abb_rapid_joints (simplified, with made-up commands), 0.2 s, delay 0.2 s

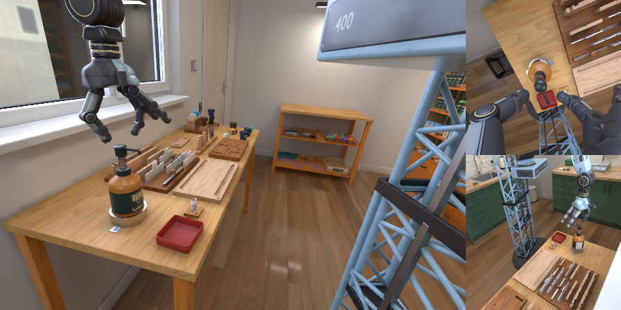R joints 41 48 10 110 -24 26 119, 565 -345 278, -4 -3 -100, -66 -75 5, 52, tips 0 -39 176, 30 125 157, 0 36 178, -30 125 157. Torso joints 816. Camera 319 220 454, -9 -92 -38, -100 7 7
MoveAbsJ [40.7,47.9,9.7,109.6,-23.8,25.8,119.3], v10, fine, tool0;
g_MoveTo 51.9;
Set_thumb [0.0,-39.1,175.5];
Set_index [30.3,125.0,156.5];
Set_middle [0.0,36.1,178.0];
Set_ring [-30.3,125.0,156.5];
Set_torso [816.3];

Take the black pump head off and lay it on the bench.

MoveAbsJ [41.1,48.7,10.5,109.0,-24.7,25.4,118.6], v20, fine, tool0;
g_MoveTo 52.4;
Set_thumb [0.0,-38.8,175.3];
Set_index [30.3,124.8,155.9];
Set_middle [0.0,36.4,177.6];
Set_ring [-30.3,124.8,155.9];
